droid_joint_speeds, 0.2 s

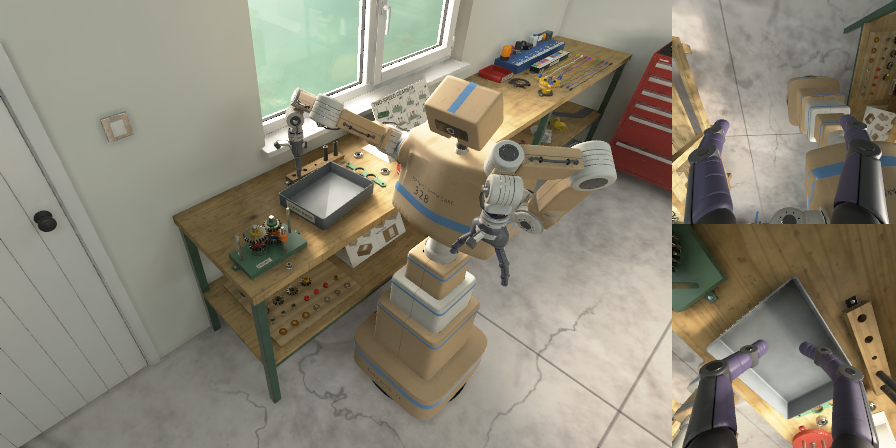R joints 127 12 92 107 70 29 -91, 235 -576 180, 0 0 -100, -54 -84 0, 36, tips 0 -27 146, 0 26 146. L joints 165 23 -133 98 -84 61 -129, 328 281 366, 0 0 -100, 0 -100 0, 126, tips 0 75 146, 0 -74 147. Torso joints 452. Base. Camera 1094 572 1151, -51 -55 -66, -73 68 0

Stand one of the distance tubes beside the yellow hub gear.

[0.08, 0.51, -0.39, 0.03, 0.00, -0.03, -0.50, 0.71, 0.000, 0.000, 0.000, 0.000, 0.000, 0.000, 0.00, 0.00, 0.00, -0.01, 0.00, 0.00, 0.00, 0.00, 0.000, 0.000, 0.000, 0.000, 0.000, 0.000, 0.000, 0.000, 0.000, 0.00]
